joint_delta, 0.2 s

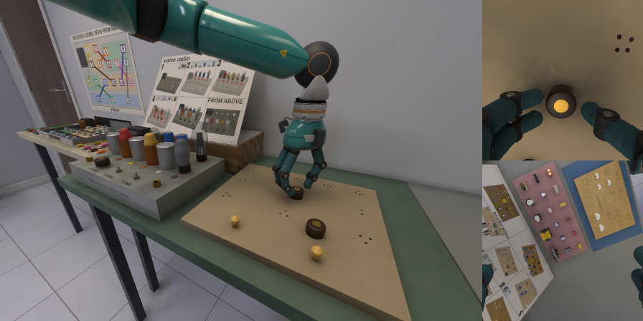R joints -26 111 70 116 -58 106 132, 297 -365 333, 0 1 -100, 0 100 1, 126, tips 0 -75 146, 12 74 147, -12 74 147. L joints 85 64 -82 97 -92 73 31, 492 244 31, 1 0 -100, 93 -36 1, 35, tips 0 26 145, 12 -26 146, -12 -26 146. Torso joints 466. Base. Head 49 23. Camera 168 70 235, 61 69 -39, 75 -66 0

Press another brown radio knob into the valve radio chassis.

L491494497493492491499492t500491498i500506499m500506499
